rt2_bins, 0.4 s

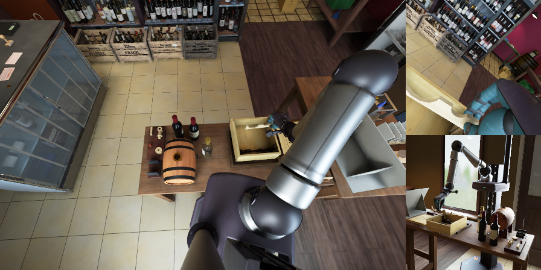R 526 -74 159, 22 4 -97, 92 33 22, 2, tips 15 36 124, 23 54 126, 6 54 125, -10 43 56, -22 42 51. Base. Camera 3 168 941, 42 11 -90, 25 -97 0

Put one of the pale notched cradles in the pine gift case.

0 141 156 116 117 135 128 255 128 128 128 128 128 128 128 128 128 128 128 128 128 128 128 128 128 128
